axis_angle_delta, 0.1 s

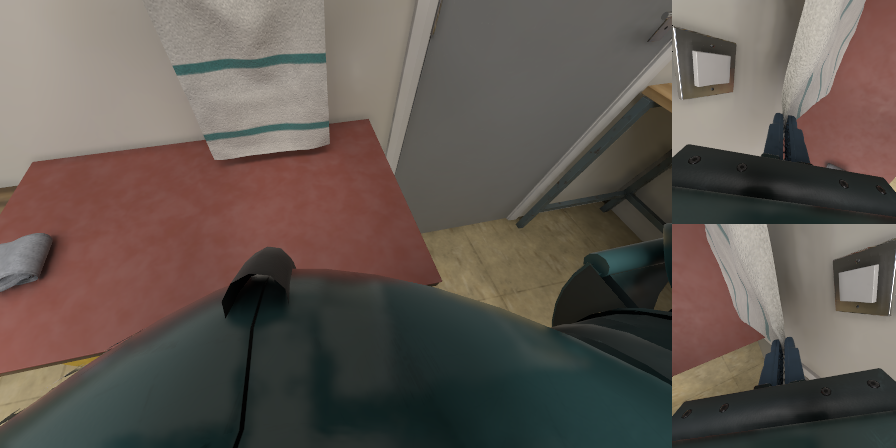R 630 -98 639, 47 1 -88, 88 -1 47, 4. L 633 145 641, 46 0 -89, -89 -1 -46, 4. Base. Camera 99 -15 674, 55 -12 -83, -21 -98 0

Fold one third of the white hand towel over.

right position: 0.0 0.0 0.0; rotation: -0.06 -1.00 0.01 0.1; gripper: 0.0
left position: 0.0 0.0 0.0; rotation: 0.03 -1.00 0.04 0.1; gripper: 0.0
base: 0.0 0.0 0.0
